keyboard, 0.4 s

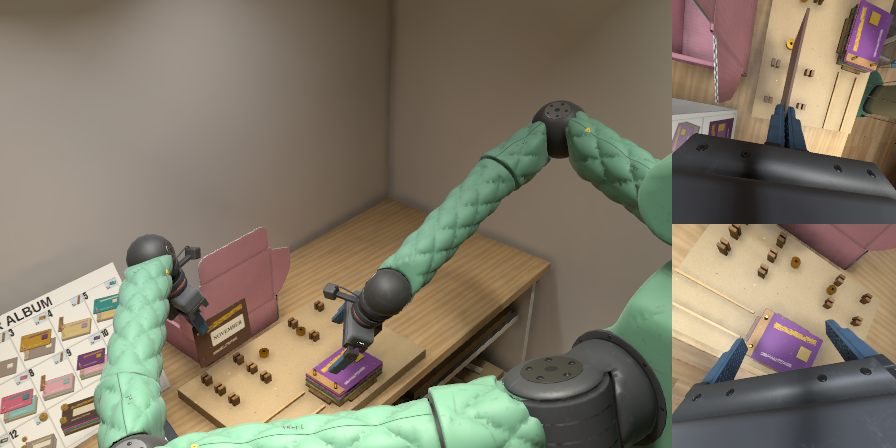R -16 982 1189, -47 83 31, 6 -32 95, 110. L -293 933 1187, 31 93 18, 73 -12 -67, 2. Camera 1942, -1 51 86, 100 2 0

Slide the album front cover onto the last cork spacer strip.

R> d9 r21 w8 i8 q15 L> d89 r4 w15 k11 l12 x2
